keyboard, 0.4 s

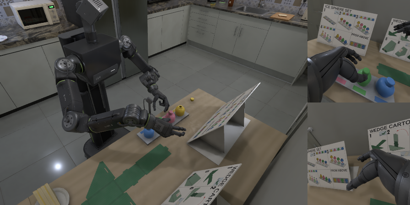R 100 574 525, 66 53 54, 63 0 -77, 77, tips 13 -6 105, 20 82 107, 5 85 105, -8 34 55, -18 33 50. L 38 671 734, -10 64 -76, -99 0 14, 44, tips 12 -11 104, 20 -67 105, 1 -68 107, -9 -34 55, -18 -33 50. Base. Camera 796, 0 65 76, 100 0 0

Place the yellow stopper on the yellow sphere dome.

R> w1 L> d56 f13 w74 k1 q8 x1 middle 3 1 -1
